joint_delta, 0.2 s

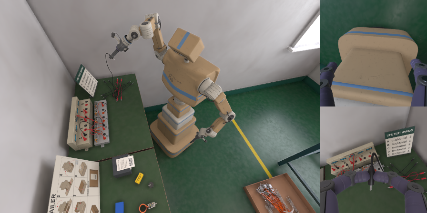R joints 168 3 -133 80 -82 30 -80, 465 -277 1301, 62 -42 -66, -68 -71 -19, 4, tips 0 -14 130, 0 7 131. L joints -32 28 -7 84 -44 -37 -122, 26 315 501, -13 -23 -96, 99 7 -15, 126, tips 0 75 146, 0 -74 147. Torso joints 447. Base. Camera 752 591 1890, -39 -46 -80, -78 62 2

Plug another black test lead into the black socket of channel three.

R500500500500500500500496t500515491i500475478
